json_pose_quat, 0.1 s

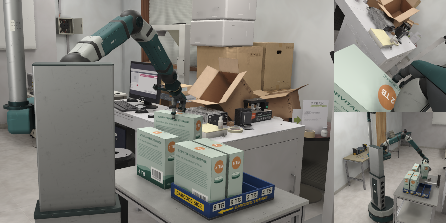R 524 -496 307, 0 0 -100, 66 -75 0, 50, tips 15 1 125, 17 88 126, 7 44 63. Base. Camera -1323 -18 696, 96 -22 -19, -22 -98 1
{"arm": {"position": [0.524, -0.496, 0.307], "rotation": [0.001, -0.936, -0.353, -0.003], "gripper": 0.050, "thumb": [0.015, 0.001, 0.125], "index": [0.017, 0.088, 0.126], "middle": [0.007, 0.044, 0.063]}, "base": [0.000, 0.000, 0.000]}

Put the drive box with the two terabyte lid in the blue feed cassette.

{"arm": {"position": [0.497, -0.521, 0.338], "rotation": [-0.001, -0.941, -0.338, 0.004], "gripper": 0.035, "thumb": [0.018, 0.043, 0.119], "index": [0.019, 0.045, 0.115]}}
